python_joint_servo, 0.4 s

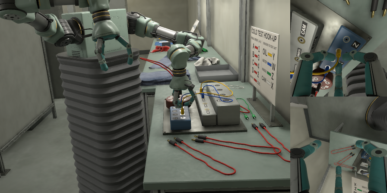R joints 127 54 -113 116 128 -99 -21, 476 -292 365, 26 -4 -97, -32 94 -13, 100, tips 0 -58 147, 50 29 147, -50 29 146. L joints 70 22 -84 98 110 -116 -147, 474 83 100, -1 7 -100, 17 -98 -7, 20, tips 0 18 132, 15 -9 132, -16 -9 132. Torso joints 455. Base. Camera 1284 -949 561, -68 67 -29, 72 69 -8
right.servo_j([2.219, 0.951, -1.974, 2.025, 2.239, -1.728, -0.375])
right.gripper.move(0.100)
right.move_thumb(0.000, -0.058, 0.147)
right.move_index(0.050, 0.029, 0.147)
right.move_middle(-0.050, 0.029, 0.146)
left.servo_j([1.223, 0.391, -1.466, 1.707, 1.915, -2.024, -2.572])
left.gripper.move(0.020)
left.move_thumb(0.000, 0.018, 0.132)
left.move_index(0.015, -0.009, 0.132)
left.move_middle(-0.016, -0.009, 0.132)
torso.move(0.455)
base.move(0.000, 0.000, 0.000)

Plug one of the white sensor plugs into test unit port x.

right.servo_j([2.220, 0.951, -1.974, 2.026, 2.239, -1.728, -0.374])
left.servo_j([1.506, 0.434, -1.499, 1.808, 2.211, -2.084, -2.388])
left.gripper.move(0.022)
left.move_thumb(0.000, 0.019, 0.132)
left.move_index(0.016, -0.010, 0.133)
left.move_middle(-0.017, -0.009, 0.132)
